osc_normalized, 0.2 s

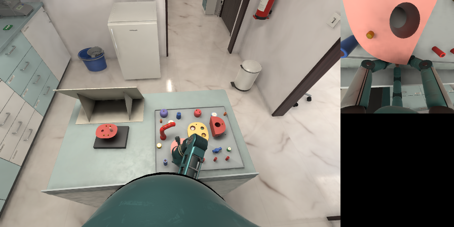R 351 -100 902, -16 -14 -98, -36 -92 19, 20, tips 0 -19 153, 16 9 152, -16 9 152. Base. Head -5 54. Camera 103 -6 1722, 58 -5 -81, -9 -100 0

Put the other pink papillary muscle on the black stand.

[0.003, 0.001, -0.046, 0.000, 0.000, 0.000, 0.72, 0.000, 0.000, 0.000, 0.000, 0.000, 0.000, 0.000, 0.000, 0.000, 0.000, 0.000, 0.000, 0.000, 0.000]
